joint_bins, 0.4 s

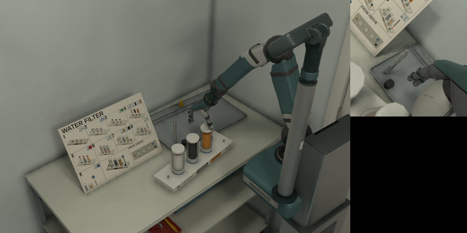R joints -12 16 128 9 0, 492 110 164, -16 -4 -99, 96 21 -17, 96, tips 18 -11 123, 24 105 124, 7 106 125. Torso joints 691. Base. Camera -696 1084 1378, 65 -46 -61, -58 -81 -1

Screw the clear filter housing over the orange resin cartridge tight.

126 109 150 107 102 201 124 132 128 128 120 128 128 120 128 128 128 128 128
